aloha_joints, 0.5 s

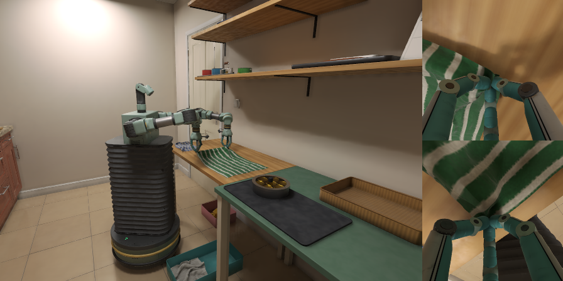R joints 104 0 -103 98 -105 90 18, 411 84 63, 0 0 -100, -64 -77 0, 3, tips 0 -13 142, 7 -1 145, -8 -2 145. L joints 97 23 -103 51 -111 104 74, 650 237 63, -1 0 -100, 17 98 0, 3, tips 0 6 146, 10 -6 141, -7 -8 146. Torso joints 261. Base. Camera 632 -1552 546, -6 97 -24, 100 7 1
[1.685, 0.407, -1.800, 0.895, -1.941, 1.809, 1.297, 0.02, 0.000, 0.006, 0.146, 0.010, -0.006, 0.141, -0.007, -0.008, 0.146, 1.810, 0.004, -1.801, 1.707, -1.828, 1.571, 0.306, 0.02, 0.000, -0.013, 0.142, 0.007, -0.001, 0.145, -0.008, -0.002, 0.145, 0.261, 0.000, 0.000, 0.000]

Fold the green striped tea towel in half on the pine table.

[1.706, 0.439, -1.799, 0.945, -1.943, 1.815, 1.312, 0.11, 0.000, -0.016, 0.131, -0.006, 0.003, 0.131, 0.021, 0.012, 0.122, 1.826, -0.008, -1.787, 1.706, -1.815, 1.584, 0.310, 0.12, 0.000, -0.001, 0.135, -0.022, -0.012, 0.123, 0.020, -0.011, 0.123, 0.261, 0.000, 0.000, 0.000]
